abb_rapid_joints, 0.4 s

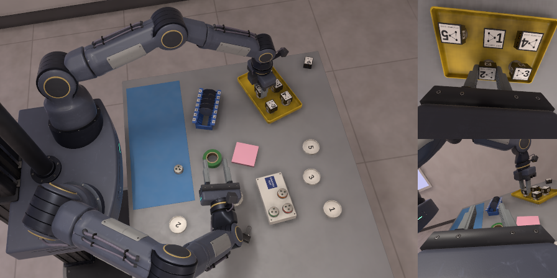R joints 31 70 17 91 52 67 40, 462 -43 150, 0 100 1, 97 1 -25, 48. L joints 5 76 -12 42 -10 60 17, 660 269 39, 0 1 -100, 34 -94 -1, 34. Torso joints 585. Base. Camera 452 -611 1326, 0 49 -87, 99 -13 -7
T_ROB_R: MoveAbsJ [30.8,70.4,17.2,91.4,52.3,66.5,40.5], vmax, fine, tool0;
T_ROB_R: g_MoveTo 47.9;
T_ROB_L: MoveAbsJ [4.6,76.2,-12.3,41.8,-9.7,59.7,17.4], vmax, fine, tool0;
T_ROB_L: g_MoveTo 34.2;
Set_torso [585.4];
Set_base [0.0,0.0,0.0];

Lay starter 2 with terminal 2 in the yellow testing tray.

T_ROB_L: MoveAbsJ [4.9,77.2,-12.3,41.4,-9.7,59.0,17.4], vmax, fine, tool0;
T_ROB_L: g_MoveTo 18.4;
